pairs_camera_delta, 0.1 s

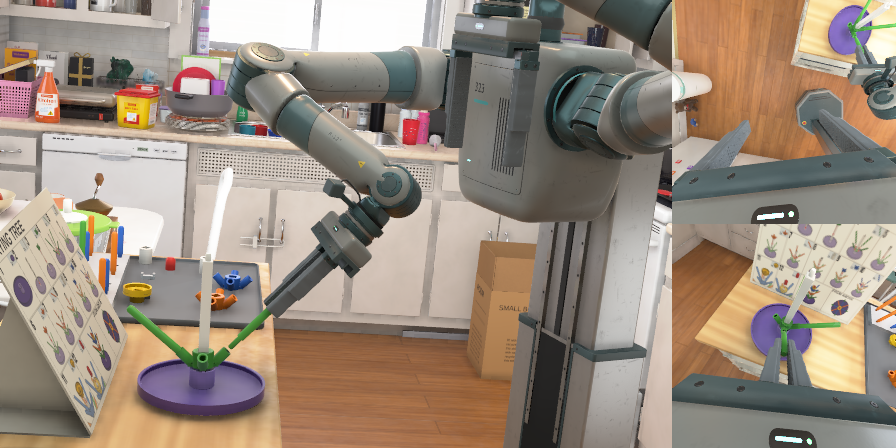R -95 127 1616, -73 69 5, -28 -36 89, 11. L 187 -98 1323, -9 97 22, -42 -23 88, 128. Camera 1519, 9 -97 -22

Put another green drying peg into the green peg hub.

R: position x=-9 y=+8 z=+1 grip=-11 | L: position x=+0 y=+0 z=+0 rotation rx=-0.1 ry=+0.0 rz=+0.0
